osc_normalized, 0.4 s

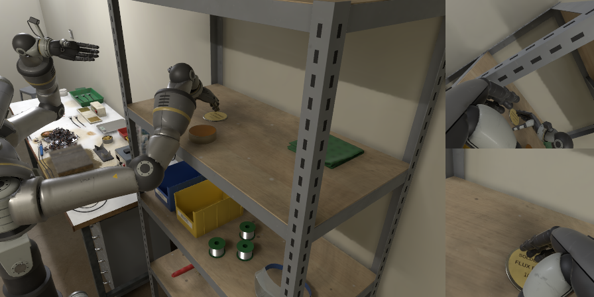R 677 -86 1408, 5 42 -91, 100 -9 2, 81, tips 13 -10 103, 18 89 104, 3 90 105, -11 90 102, -24 88 86. L 393 159 1611, 29 -95 8, -92 -26 29, 81, tips 13 10 103, 18 -89 104, 3 -89 105, -11 -90 102, -24 -88 86. Camera 83 -1015 1848, 52 70 -48, 80 -60 0

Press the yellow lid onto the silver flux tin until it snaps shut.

[0.002, 0.002, -0.108, 0.000, 0.000, 0.000, -1.00, 0.000, 0.000, 0.000, 0.000, 0.000, 0.000, 0.000, 0.000, 0.000, 0.000, 0.000, 0.000, 0.000, 0.000, 0.000, 0.000, 0.000, 0.000, 0.000, 0.000, 0.000, -1.00, 0.000, 0.000, 0.000, 0.000, 0.000, 0.000, 0.000, 0.000, 0.000, 0.000, 0.000, 0.000, 0.000, 0.000, 0.000]
